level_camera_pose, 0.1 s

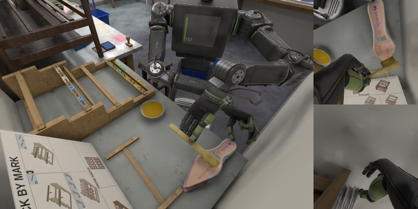R 318 536 295, -24 28 -93, 96 -10 -27, 40, tips 12 20 124, 23 74 125, 6 75 125, -10 40 66, -21 39 60. L 105 427 238, -55 35 -76, -2 -91 -40, 4, tips 14 -38 123, 21 -56 127, 4 -59 125, -12 -58 121, -28 -65 110. Base. Camera 1387, -1 75 67, 100 1 0
R580634324476528407596490473040t500500500i500500500m500500500r500500500l500500500 L526607309445535424498409460004t500500500i500500500m500500500r500500500l500500500 B500500500

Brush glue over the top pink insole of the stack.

R579634324477528407596490473041t503500500 L526607309445535424498409460000t501489496i499509497r500502499
